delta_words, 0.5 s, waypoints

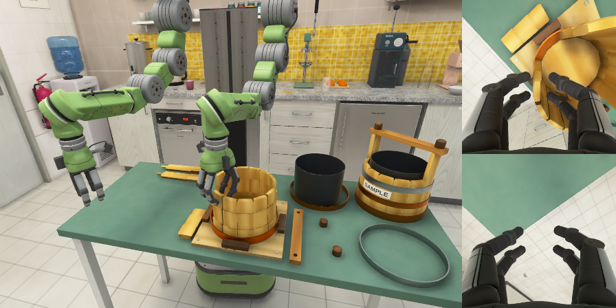R -421 411 627, 0 100 0, 66 0 -75, 48, tips 18 -32 146, 18 32 146, -18 32 146, -18 -32 147. L -49 422 620, -1 100 -1, 79 1 61, 28, tips 19 23 147, 18 -22 147, -18 -22 147, -18 22 147. Base. Camera 1370, -2 43 90, 100 4 0

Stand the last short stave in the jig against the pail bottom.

R down 1 tipaway 0 close 1t500500500i500500500m500499500r500501500 L up 12 tipaway 0 open 5t500502500i500496500m500497500r500503500 B500500500
